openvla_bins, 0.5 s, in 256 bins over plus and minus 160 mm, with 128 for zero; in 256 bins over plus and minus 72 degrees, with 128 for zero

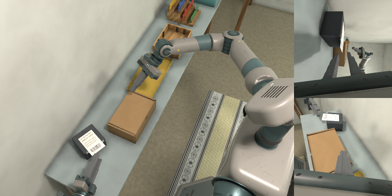R -71 -45 1374, -59 73 35, -55 -68 49, 0. L -222 273 1224, 26 -71 65, -14 -69 -70, 30. Camera 1242, 0 -58 -82

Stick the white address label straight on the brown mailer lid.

128 128 128 128 128 128 0 124 116 138 128 128 127 59
